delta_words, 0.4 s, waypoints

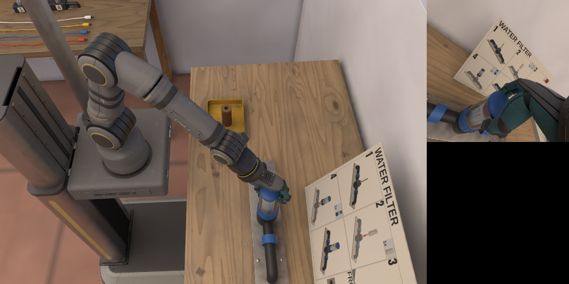R 92 876 417, -1 100 0, 93 1 -36, 46, tips 13 10 104, 18 69 105, 3 69 105. Base. Camera 1053, -5 83 55, 100 6 0

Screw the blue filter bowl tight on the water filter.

R right 1 cw 31 close 15t502522496i500485498m501493498 B500500500
